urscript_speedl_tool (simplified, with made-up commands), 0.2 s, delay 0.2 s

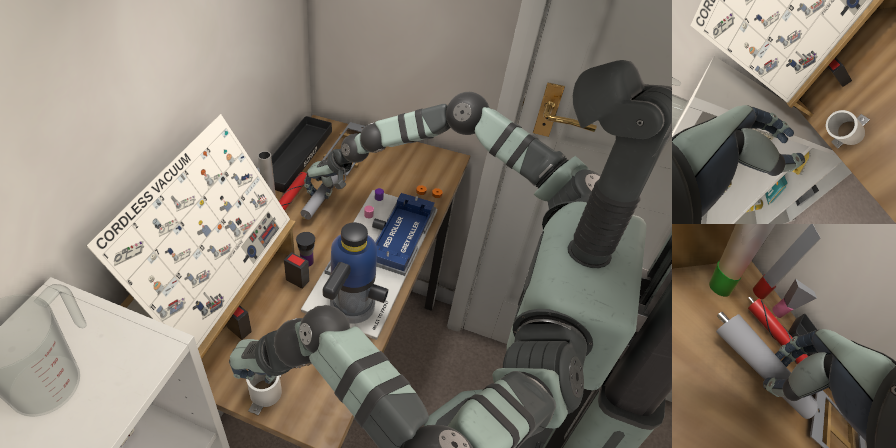R -49 1043 1144, 0 100 0, -90 0 44, 26, tips 13 19 104, 20 58 105, 5 58 105, -8 36 47. L -140 891 514, 1 100 0, 91 -1 -41, 26, tips 13 -20 105, 20 -58 106, 6 -58 105, -9 -34 55. Base. Camera 1092, 0 71 70, 100 0 0

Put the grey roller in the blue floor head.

right: speedl(in_tool([0.022, -0.236, -0.063, 0.00, 0.00, 0.00]), a=5)
right: rq_move(219)
right: set_thumb([0.000, 0.000, 0.000])
right: set_index([0.000, 0.000, 0.000])
right: set_middle([0.000, 0.000, 0.000])
right: set_ring([0.000, 0.000, 0.000])
left: speedl(in_tool([0.002, 0.000, -0.001, 0.00, 0.00, 0.00]), a=5)
left: rq_move(173)
left: set_thumb([0.000, 0.000, 0.000])
left: set_index([0.000, 0.000, 0.000])
left: set_middle([0.000, 0.000, 0.000])
left: set_ring([0.000, 0.000, 0.000])
set_base([0.000, 0.000, 0.00])
